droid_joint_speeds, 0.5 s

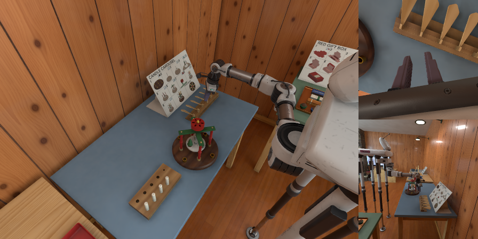R joints 77 90 -91 76 -83 80 145, 748 -360 160, 16 11 -98, 55 -84 -1, 24. Torso joints 664. Base. Camera 310 548 990, 40 -57 -72, -82 -58 0

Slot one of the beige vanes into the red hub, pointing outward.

[-0.25, -0.18, -0.05, -0.75, -0.14, -0.28, 0.43, 0.78, 0.008, 0.000, 0.000, 0.000]
